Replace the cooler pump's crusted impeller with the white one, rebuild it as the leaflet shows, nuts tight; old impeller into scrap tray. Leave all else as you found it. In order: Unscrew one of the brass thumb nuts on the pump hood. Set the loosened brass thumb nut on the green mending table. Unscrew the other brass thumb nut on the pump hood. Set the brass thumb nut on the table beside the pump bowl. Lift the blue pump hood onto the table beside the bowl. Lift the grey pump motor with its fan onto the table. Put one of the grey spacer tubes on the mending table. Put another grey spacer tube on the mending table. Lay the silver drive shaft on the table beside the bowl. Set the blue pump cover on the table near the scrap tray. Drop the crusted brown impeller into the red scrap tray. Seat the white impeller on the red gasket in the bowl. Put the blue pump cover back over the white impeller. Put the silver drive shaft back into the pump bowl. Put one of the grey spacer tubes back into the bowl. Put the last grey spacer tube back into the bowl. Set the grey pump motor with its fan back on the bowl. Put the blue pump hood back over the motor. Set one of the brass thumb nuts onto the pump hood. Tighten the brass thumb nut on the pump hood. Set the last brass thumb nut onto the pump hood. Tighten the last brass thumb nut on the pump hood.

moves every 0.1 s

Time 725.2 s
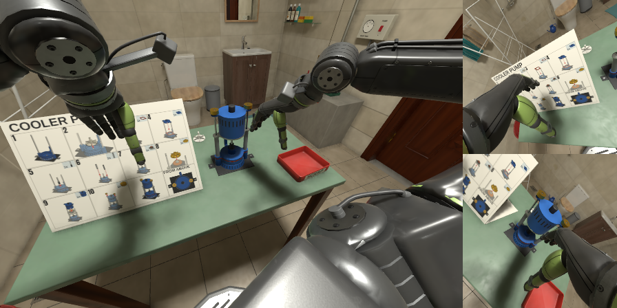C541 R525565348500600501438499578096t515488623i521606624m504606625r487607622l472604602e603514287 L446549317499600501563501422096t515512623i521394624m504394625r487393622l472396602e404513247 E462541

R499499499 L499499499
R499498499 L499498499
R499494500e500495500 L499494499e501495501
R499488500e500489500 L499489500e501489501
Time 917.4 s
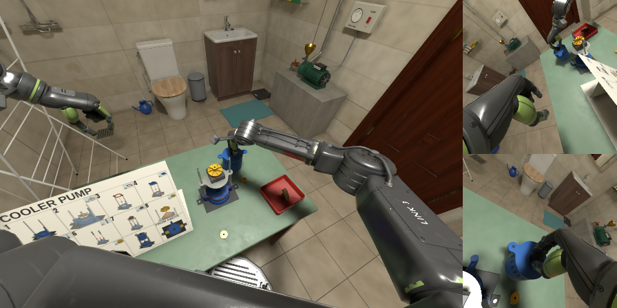C550 R500629366500600501475499597010t516532623i526560626m506554625r490541557l478541552e571572300 L398580344500600501418500443017t515476624i515430625m507457574r490459567l479461560e368554261 E511550

R475456482500496500500t501525491r500502499l500501499
R474456484500495500500
R475456486499495500500
R476455486499496500500
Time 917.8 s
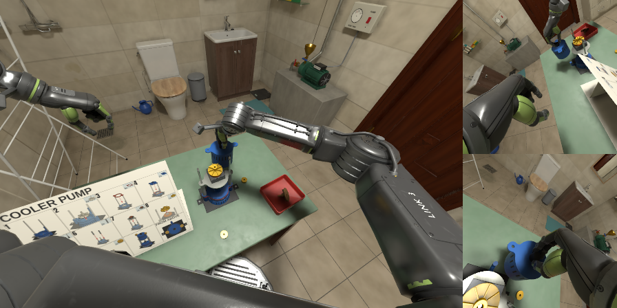C550 R489610360500600500469500595010t516532624i526560626m507554625r490543556l478542551e567564303 L398580344500600501418500443017t515476624i515430625m507457574r490459567l479461560e368554261 E511550

R477453486500496500500e482474506
R480453484500495500500e485466505
R484455481500496500500e491457502 Le500499500
R491462476500496500500e497463500
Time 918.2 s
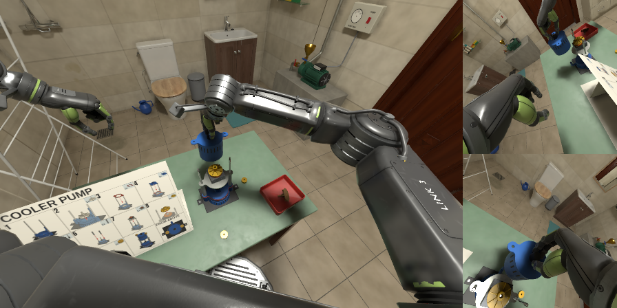C550 R480591353500600500463500593010t516532624i526560626m507554625r490543556l478542551e562550305 L398580344500600501418500443017t515476624i515430625m507457574r490459567l479461560e368554261 E511550

R499471471500496500500e506478498
R508483465500497500500e512491498
R514494462500497500500i495481492e518497497
R515505464e518502497
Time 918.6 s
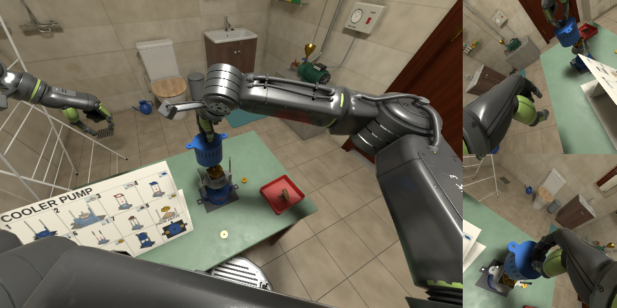C550 R481584339500600501459499591010t516532624i526560626m507554625r490543556l478542551e568544304 L398580344500600501418501443017t515476624i515430625m507457574r490459567l479461560e368554261 E511550

R513513471e515505497
R508516482e508509499
R504518492e503511500
R501518498
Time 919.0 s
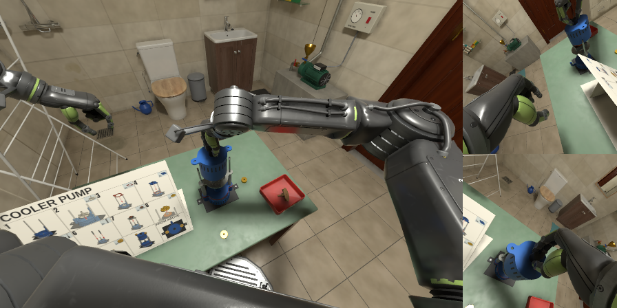C550 R485590331500600501458499591010t515532624i527559626m507554625r490543556l478542551e573546303 L398579344500600501418501443017t515476624i515430625m507457574r490459567l479461560e368553262 E511550

R501518499
R501508499t503525490
hold
hold
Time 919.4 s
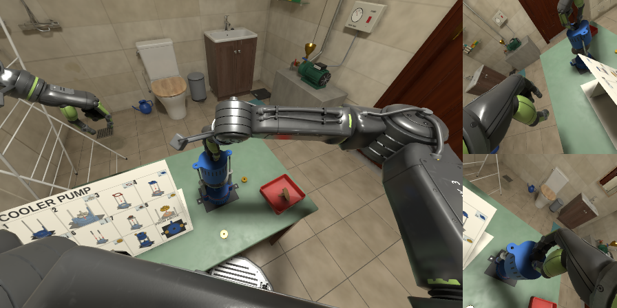C550 R485594331500600500458500591010t516531624i527559626m507554625r490543556l478542551e573549303 L398579344500600501418500443017t515476624i515430625m507457574r490459567l479461560e368553262 E511550

hold
Ri493481492m498490495l501498502
Ri494485494m499492495
hold
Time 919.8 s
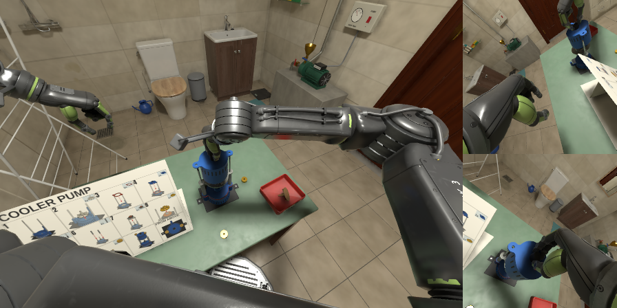C550 R485594331500600500458500591010t516532624i525560626m506554625r490543556l478540552e573549303 L398579344500600501418500443017t515476624i515430625m507457574r490459567l479461560e368553262 E511550

Rm500492496l502498502
Ri496483493
Rm499492496
hold
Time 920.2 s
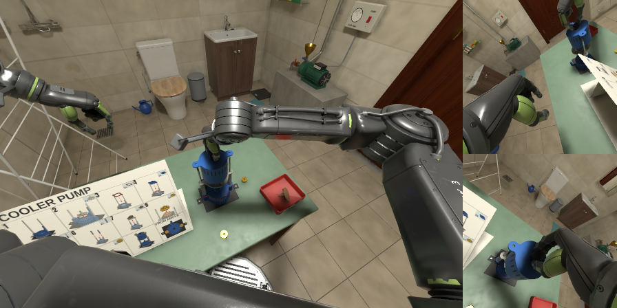C550 R485594331500600500458500591010t516532624i525560626m506554625r490543556l480538554e573549303 L398579344500600501418500443017t515476624i515430625m507457574r490459567l479461560e368553262 E511550

hold
hold
R501505500503502500500
R500511500507503500500
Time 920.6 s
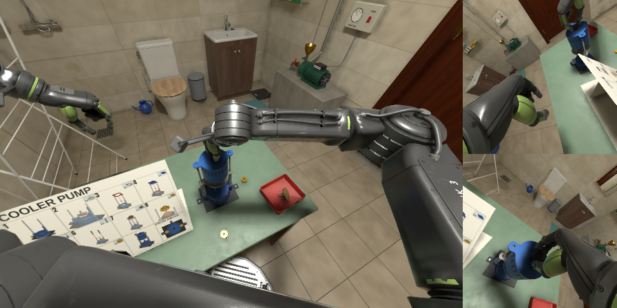C550 R485596332500600504460497591010t516532624i525560626m506554625r490543556l480538554e573549303 L398579344500600501418500443017t515476624i515430625m507457574r490459567l479461560e368553262 E511550

R500513499
R501510499502501500500
R502509499
R501508498
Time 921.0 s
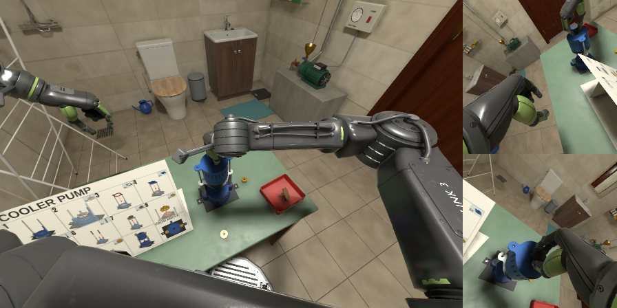C550 R485601332500600507461494592010t516532624i525560626m506554625r490543556l480538554e572552303 L398579344500600501418500443017t515476624i515430625m507457574r490459567l479461560e368553262 E511550

R501508498
R500508499
hold
R501501499
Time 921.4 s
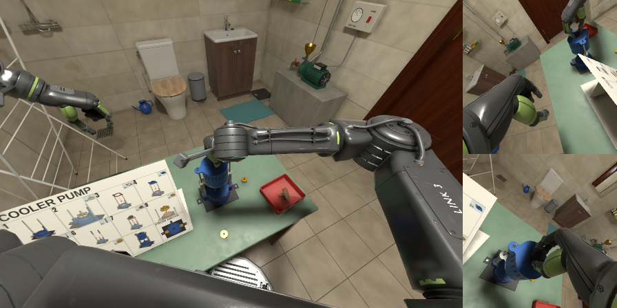C550 R485604332500600507461494592010t516532624i525560626m506554625r490543556l480538554e572554303 L398579344500600501418500443017t515476624i515430625m507457574r490459567l479461560e368553262 E511550

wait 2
Rt502519493i497487495m500494497l500500501
R501498499t501506498i499496499m500498499l500500501
Rt500499500i500501500m500501500l501500500
R501496499t500497500i500503500m500503500l501500500
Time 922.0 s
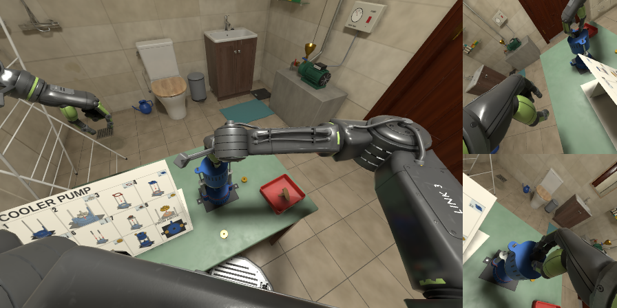C550 R485604332500600507461494592013t516530624i526562626m505555625r490543556l479538554e572554303 L398579344500600501418500443017t515476624i515430625m507457574r490459567l479461560e368553262 E511550

R501489498t500495500i500505500m500505500
R501483499t500484500i499516499m500522500r500498503l500500502
R505484500t499484500i498516499m500522500r500499503
R511490502t499490500i498511499m500516500r500498506l500501504
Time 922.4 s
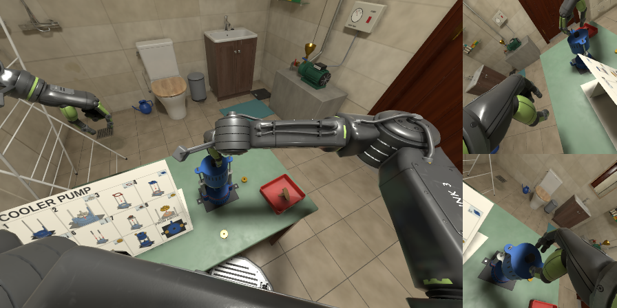C550 R486598332500600507461494592046t515516624i524577625m506576625r490542559l479538556e573552303 L398579344500600501418500443017t515476624i515430625m507457574r490459567l479461560e368553262 E511550

R523496507m501505500l500500503e520497495
R534503512l500500503e530499491
R541514516r500500502
R540525518r500500502l500501501
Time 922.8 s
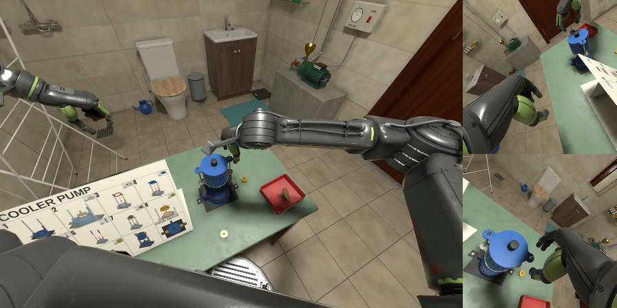C550 R500602338500600507461494592049t515515624i524579625m507578625r490541563l479538559e585552299 L398579344500600501418500443017t515476624i515430625m507457574r490459567l479461560e368553262 E511550

R533535518r500500502
R525542517499499501500r500500502
R518547514498499501500e507524493
R513550512498499500500e502523495
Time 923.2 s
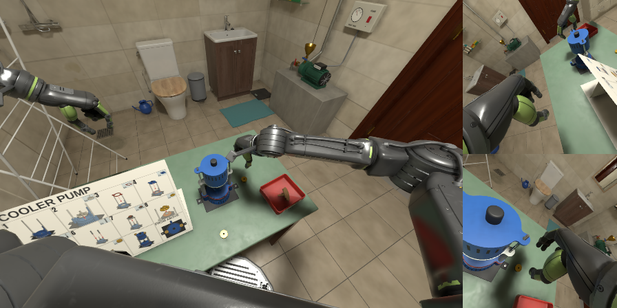C550 R510621346500600505460496591049t515515624i524579625m507578625r490541565l479539559e592562294 L398579344500600501418500443017t515476624i515430625m507457574r490459567l479461560e368553262 E511550

R509551509498499500500e497526496
R508552505498499500500e495527496
R507551501498500500500e494525496
R505548500498500501500
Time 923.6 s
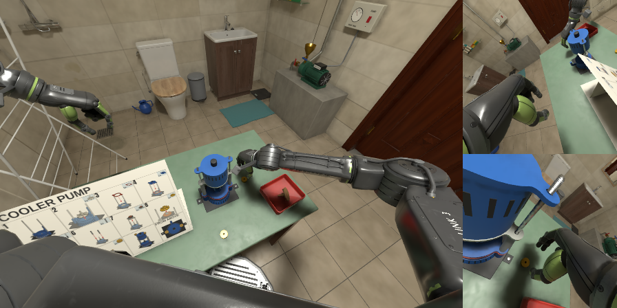C550 R513644348500600501459500591049t515515624i524579625m507578625r490541565l479539559e591573292 L398579344500600501418500443017t515476624i515430625m507457574r490459567l479461560e368553262 E511550

R502537499
R501525499
R500512499500500500500
R501503499
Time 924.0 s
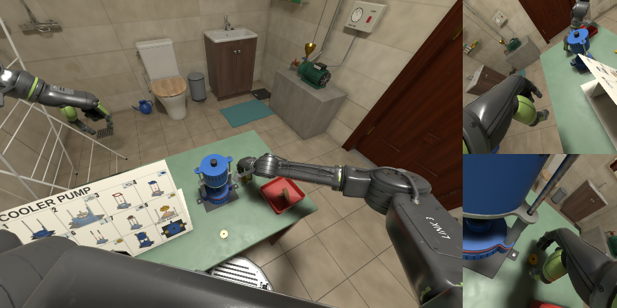C550 R513653348500600500458500591049t515515624i524579625m507578625r490541565l479539559e588580291 L398579344500600501418500443017t515476624i515430625m507457574r490459567l479461560e368553262 E511550

hold
hold
R501505499t500505500i500495500m500495500
R502511499501500500500
R502514499m500495500
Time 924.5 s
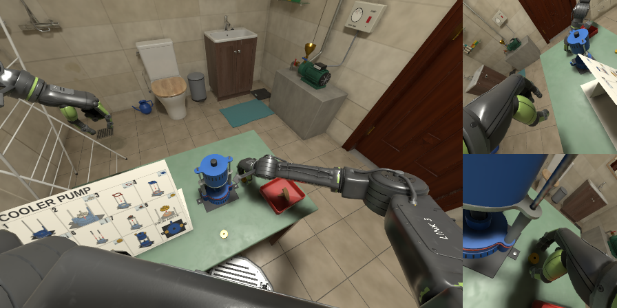C550 R514656348500600500458500591042t515518624i524575625m507574625r490541565l479539559e588582291 L398579344500600501418500443017t515476624i515430625m507457574r490459567l479461560e368553262 E511550

R501513499t500504500i500496500m500495500
R501508499i500496500m500495500
Rt500503500i500496500m500495500
Rt500503500i500496500m500495500
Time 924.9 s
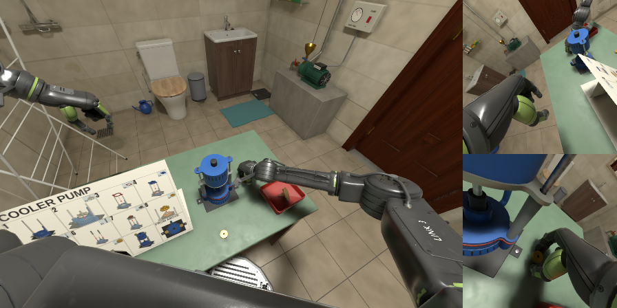C550 R514660348500600500458500591033t515522624i524571625m506569625r490541565l479539559e587584290 L398579344500600501418500443017t515476624i515430625m507457574r490459567l479461560e368553262 E511550

Rt500503500i500496500m500495500
Rt500503500i500496500m500495500
Rt500503500i500496500m500495500
Rt500503500i500496500m500495500
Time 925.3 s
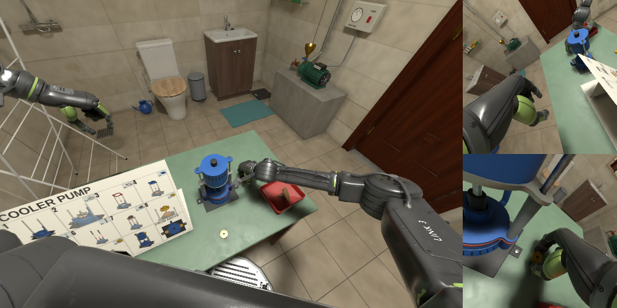C550 R514660348500600500458500591025t515525624i524566625m507563625r490541565l479539559e587584290 L398579344500600501418500443017t515476624i515430625m507457574r490459567l479461560e368553262 E511550

Rt500504500i500496500m500499500
Rt500499500i500496500
Rt500504500i500499500m500497499
Rt500510498i499497499m499493498r500500498l500500498
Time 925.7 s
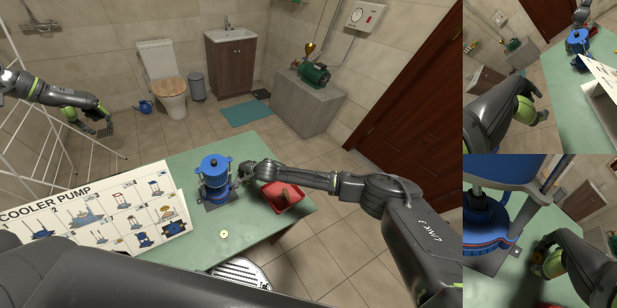C550 R514660348500600500458500591023t515524624i524563626m507562626r490541565l479539559e587584290 L398579344500600501418500443017t515476624i515430625m507457574r490459567l479461560e368553262 E511550

Rt501514497i499496499r500500497l501500497
R500498499
R501495499t501513496i499493498m500493497r500500497l501501497
R501487499t501513497r500500497
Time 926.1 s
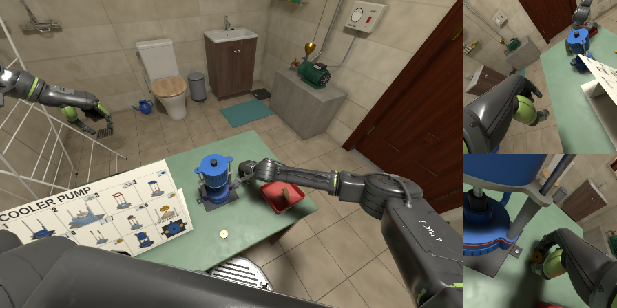C550 R514659348500600500458500591020t515527624i524564626m506561626r490541562l479540556e587584290 L398579344500600501418500443017t515476624i515430625m507457574r490459567l479461560e368553262 E511550

R502478498l500500498e505486504
R503465495i499492498r500500497l500500498e511478504
R505455491t501514497l500500498e515474502
R506448489500499500500t501515496m500492497r500501497l500501498e516471501
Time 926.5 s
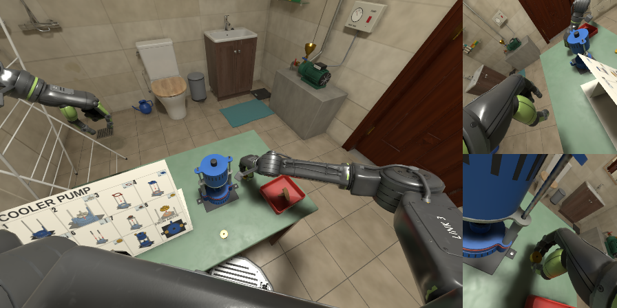C550 R515646346500600501459499591020t515527624i524563626m506560625r490541559l479540553e592576291 L398579344500600501418500443017t515476624i515430625m507457574r490459567l479461560e368553262 E511550

R505445488t501517495i499491497l500501498e514469501
R503445487t501518495e511470501
R500445487m499492497r499501499l500501499e508471501
R497446486i498491497l500501499e504471502
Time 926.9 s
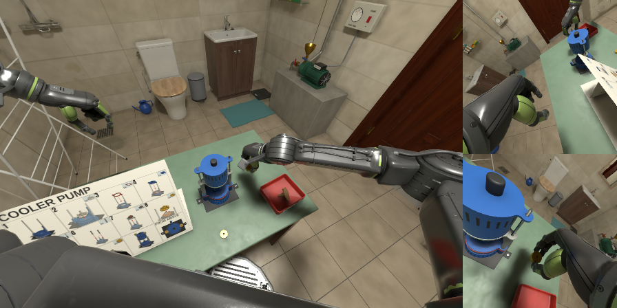C550 R516623341500600501458499591019t515527624i524563625m506560626r490542557l478541552e598563290 L398579344500600501418500443017t515476624i515430625m507457574r490459567l479461560e368553262 E511550

R492446486e498468505
R485450485
R477453484
R467462485
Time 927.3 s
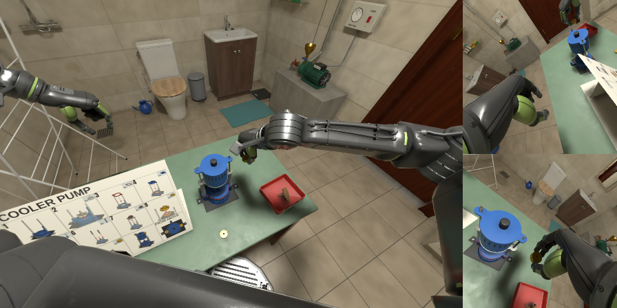C550 R510601335499600501458499591019t515527624i524563625m505560626r490542556l478542551e595551293 L398579344500600501418500443017t515476624i515430625m507457574r490459567l479461560e368553262 E511550

R458473486
R452484487
R450492487e452490518
R449496487500500500500
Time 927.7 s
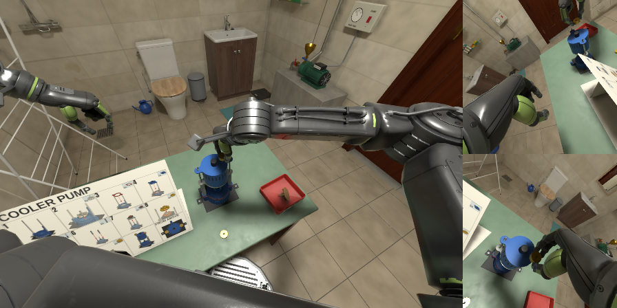C550 R490594330499600500458500591018t514528624i524563625m505558625r490542556l478542551e578545301 L398579344500600501418500443017t515476624i515430625m507457574r490459567l479461560e368553262 E511550

R452499487
R463501488
R475504491
R488509494
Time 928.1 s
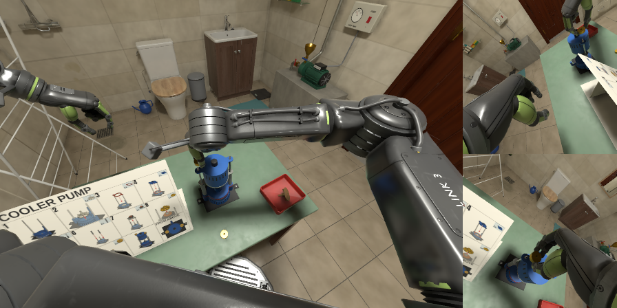C550 R473595325500600500458500591018t514528624i524563625m505558625r490542556l478542551e562545305 L398579344500600501418500443017t515476624i515430625m507457574r490459567l479461560e369553262 E511550

R497512497
R501508499
hold
hold
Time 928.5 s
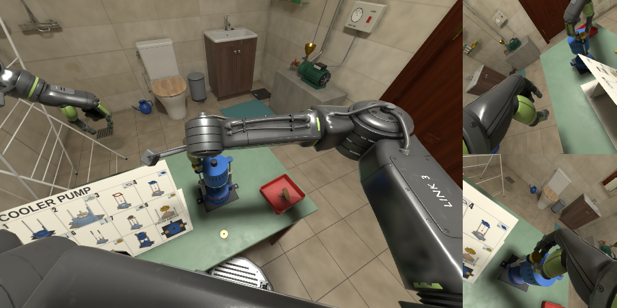C550 R472598325500600500458500591018t514528624i524563625m505558625r490542556l478542551e560548305 L398579344500600501418500443017t515476624i515430625m507457574r490459567l479461560e368553262 E511550

hold
R501501500t503517495i498489496r500501499
R500504502
R501506502
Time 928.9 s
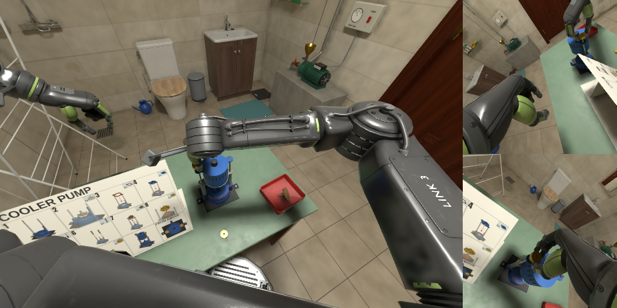C550 R472599326500600500458500591018t515528624i524563625m505558625r490543556l478542551e560548305 L398579344500600501418500443017t515476624i515430625m507457574r490459567l479461560e368553262 E511550

R501507500
R501507499501500501500
R501507498502500501500e500511500 Le500500500
Rm501495498
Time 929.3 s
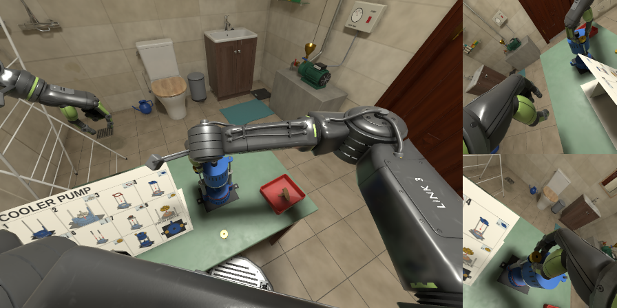C550 R472603326499600501458498591018t515528624i524564625m505558625r490543556l478542551e561552305 L398579344500600501418500443017t515476624i515430625m507457574r490459567l479461560e368553262 E511550

hold
R500498498500500501500
hold
Rt501513497i499492498m500496498
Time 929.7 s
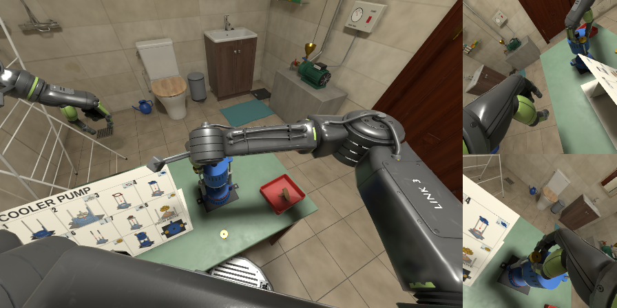C550 R472603326498600502458498591019t515527624i524564625m507559625r490543556l478542551e561552305 L398579344500600501418500443017t515476624i515430625m507457574r490459567l479461560e368553262 E511550

R500498498t500504499i500497499m500499499
Rt500499500i500501500m500501500
Rt500497500i500503500m500503500
Rt500495500i499505500m500505500
Rt500493500i500507500m500513500r500498504l500498504
Rt500497500i500504500m500513499r500499504l500499503
